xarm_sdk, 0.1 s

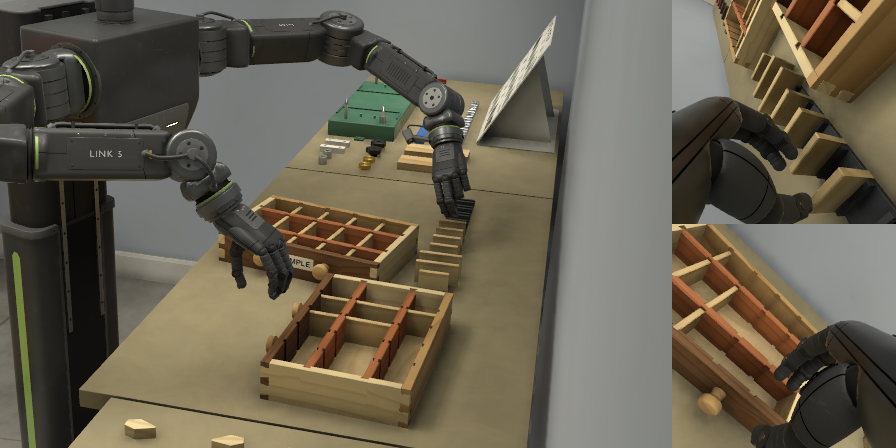R 522 -254 137, 0 1 -100, 96 27 0, 39, tips 13 14 104, 18 65 106, 3 65 105, -10 65 103, -23 67 91. L 563 324 76, 32 9 -94, -28 96 -1, 27, tips 12 -20 104, 20 -60 105, 6 -59 105, -8 -34 56, -18 -33 50. Base. Camera 1194 -1267 720, -45 81 -38, 87 50 4
right.set_servo_cartesian([522.2, -253.9, 137.1, 179.9, -0.3, 105.8])
right.set_gripper_position(407)
right.move_thumb(12.5, 13.6, 104.3)
right.move_index(17.8, 64.8, 105.6)
right.move_middle(2.9, 65.0, 105.4)
right.move_ring(-10.5, 65.5, 102.6)
right.move_little(-23.0, 67.1, 91.3)
left.set_servo_cartesian([562.6, 324.2, 75.6, -179.7, 19.5, -163.6])
left.set_gripper_position(284)
left.move_thumb(12.3, -19.6, 104.1)
left.move_index(20.0, -59.5, 105.0)
left.move_middle(5.7, -58.9, 105.2)
left.move_ring(-8.5, -33.8, 55.6)
left.move_little(-17.7, -33.0, 50.3)
base.move(0.0, 0.0, 0.0)

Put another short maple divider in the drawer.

right.set_servo_cartesian([522.4, -254.3, 136.9, 179.9, -0.3, 105.8])
right.move_thumb(12.4, 13.8, 104.3)
right.move_index(17.8, 65.1, 105.6)
right.move_middle(2.9, 64.1, 105.4)
right.move_ring(-10.4, 65.5, 102.5)
left.set_servo_cartesian([562.9, 337.7, 64.2, -180.2, 19.9, -163.7])
left.set_gripper_position(286)
left.move_thumb(12.2, -19.1, 104.4)
left.move_index(19.8, -60.0, 105.2)
left.move_middle(5.6, -58.9, 105.2)
left.move_ring(-8.5, -33.7, 55.1)
left.move_little(-17.8, -33.1, 49.8)
base.move(0.0, -0.1, 0.0)
